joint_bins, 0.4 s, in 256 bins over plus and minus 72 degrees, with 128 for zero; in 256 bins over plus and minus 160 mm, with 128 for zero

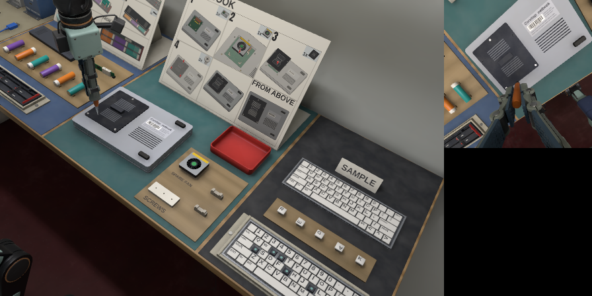R joints -18 24 -14 117 9 38 19, 457 44 128, 2 0 -100, -36 -93 -1, 11. Torso joints 370. Base. Camera 21 -596 739, 59 35 -73, 59 -80 9

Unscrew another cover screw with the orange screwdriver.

104 133 106 125 140 133 211 11 129 128 128 128
